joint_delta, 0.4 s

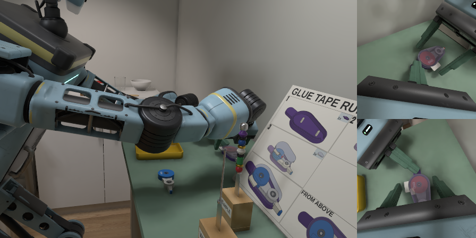R joints 106 1 -61 41 -91 76 -59, 667 36 29, -1 58 -81, 100 1 -1, 80. L joints 79 28 -47 93 -129 51 0, 667 82 20, 60 -57 -56, -69 -73 -1, 0. Torso joints 331. Camera 362 -817 367, 14 95 -27, 99 -13 5

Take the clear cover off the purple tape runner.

R503495501489501500495460 L496496492484500502494500
